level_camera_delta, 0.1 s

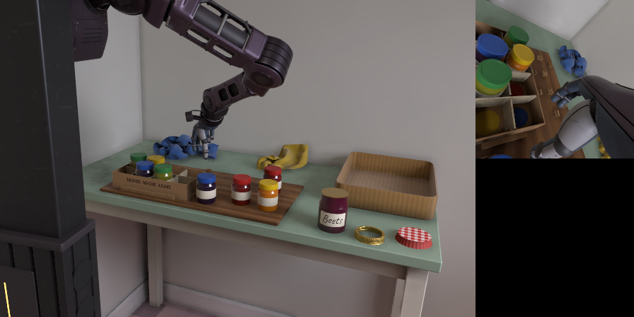R -95 378 1241, 0 100 2, -40 -1 92, 64, tips 13 1 105, 20 77 105, 6 78 106, -9 34 55, -18 33 48. Base. Camera 1315, 1 30 95, 100 -3 0

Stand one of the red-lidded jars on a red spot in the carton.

R562507504499500500499t500500500i500500500m500501500r500500500l500500500 B500500500
